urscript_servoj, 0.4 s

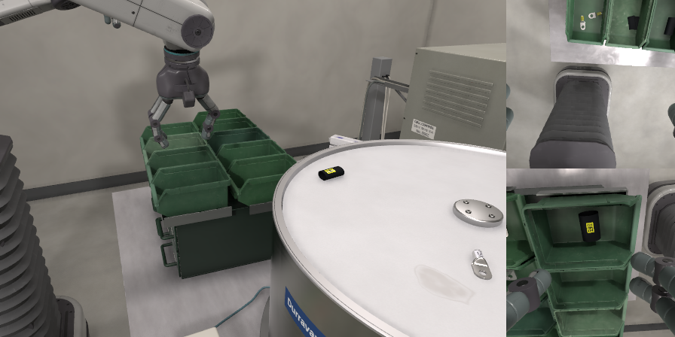R joints -32 133 15 85 -36 65 3, 572 -366 171, 1 25 -97, -100 5 0, 66, tips 0 -42 145, 12 41 147, -12 41 147. L joints 110 8 -70 69 -84 115 -25, 488 -46 369, 0 0 -100, 0 -100 0, 126, tips 0 75 145, 12 -74 147, -12 -74 147. Torso joints 263. Camera 434 -1045 417, 35 84 -42, 92 -38 1
servoj([-0.5498, 2.3141, 0.2571, 1.4902, -0.6318, 1.1264, 0.0593]) # right
rq_move(122) # right
set_thumb([0.000, -0.042, 0.145]) # right
set_index([0.012, 0.041, 0.147]) # right
set_middle([-0.012, 0.041, 0.147]) # right
servoj([1.9285, 0.1348, -1.2202, 1.2058, -1.4634, 2.0117, -0.4316]) # left
rq_move(0) # left
set_thumb([0.000, 0.075, 0.145]) # left
set_index([0.012, -0.074, 0.147]) # left
set_middle([-0.012, -0.074, 0.147]) # left
set_torso([0.263])

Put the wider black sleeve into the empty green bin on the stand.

halt
